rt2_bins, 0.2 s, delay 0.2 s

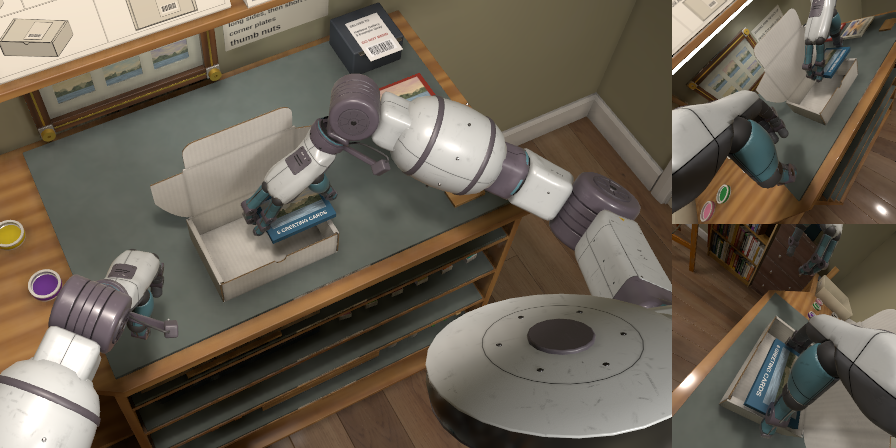R 704 -6 943, 9 -1 -100, 0 100 -1, 119, tips 22 -18 150, 29 128 154, 6 125 155. L 600 297 1012, 0 1 -100, -87 50 0, 50, tips 21 -23 153, 30 -93 154, 6 -93 155. Base. Camera -50 345 2261, 45 -26 -85, -46 -89 3

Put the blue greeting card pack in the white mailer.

0 131 136 108 128 128 128 21 128 128 128 128 128 128 128 128 128 128 128 128 128 128 128 148 128 128 128 128 128 128 128 128 128 128 128 128
